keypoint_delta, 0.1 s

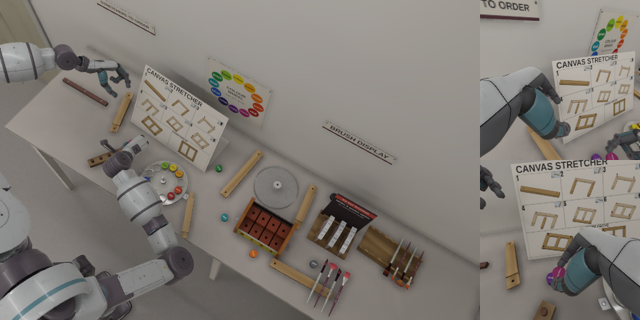R -320 1606 805, -33 82 47, 83 1 56, 14, tips 21 33 154, 23 81 155, 9 54 84. L -368 1458 990, 43 81 -41, -69 0 -72, 31, tips 21 -23 154, 22 -93 155, 9 -54 93. Base. Camera 1682, 9 90 42, 99 -10 0

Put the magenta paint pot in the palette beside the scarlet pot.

R529500479494498491466498480t500506499i501494499m500500500 L500501500503500503496500496t500500500i500500500m500500500 B500500500
